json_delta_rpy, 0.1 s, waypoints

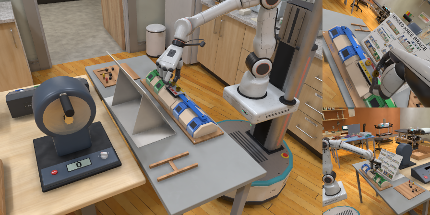R 557 -56 96, 0 0 -100, 84 54 0, 14, tips 24 40 154, 26 88 156, 9 63 92, -14 60 82, -31 58 74. Base. Camera 1108 1013 825, -34 -73 -59, -91 41 2

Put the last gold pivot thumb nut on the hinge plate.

{"arm": {"position": {"x": 0.1, "y": 0.0, "z": 0.0}, "rotation": {"roll": 0.0, "pitch": -0.1, "yaw": 0.0}, "grip": 0.12, "thumb": {"thumb_x": -6.6, "thumb_y": -1.1, "thumb_z": -0.1}, "index": {"index_x": 5.6, "index_y": 0.1, "index_z": -0.1}, "middle": {"middle_x": 0.0, "middle_y": -0.6, "middle_z": 1.4}, "ring": {"ring_x": 0.0, "ring_y": 0.2, "ring_z": 1.8}, "little": {"little_x": 1.0, "little_y": -0.1, "little_z": 1.1}}, "base": {"forward": 0.2, "left": -0.8, "turn_left": 0.0}}
